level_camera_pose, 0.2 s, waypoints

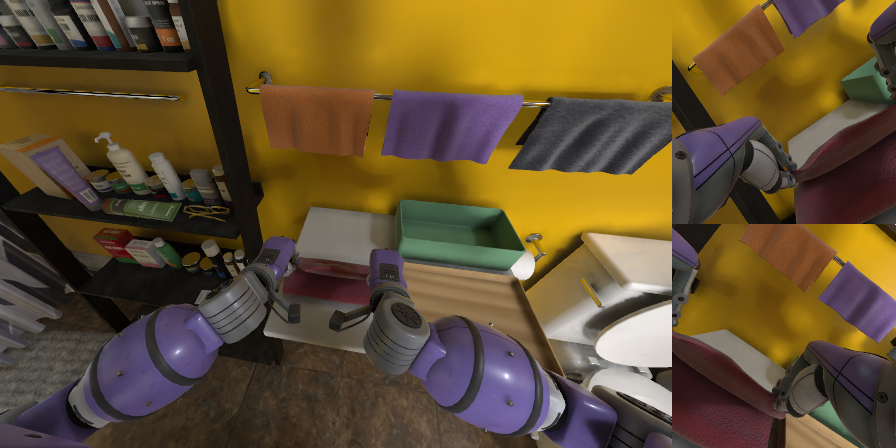R 91 442 288, 7 90 43, 15 -44 89, 1, tips 14 35 126, 24 49 125, 8 52 126, -10 44 55. L -104 443 319, 7 90 43, -14 43 -89, 0, tips 16 -35 125, 25 -50 125, 5 -50 125, -10 -43 56. Base. Head 9 45. Camera 534, 0 70 71, 100 0 0
R523611322507590543515456589001t500500500i500500500m500500500r500500500 L474611330507590543486543411000t500500500i500500500m500500500r500500500 B500500500 E500500

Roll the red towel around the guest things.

R522614317508587548514451586000t503524491i497490496m498491495 L473614325508587548487549414000t502477492i496510496m500508495 E501500
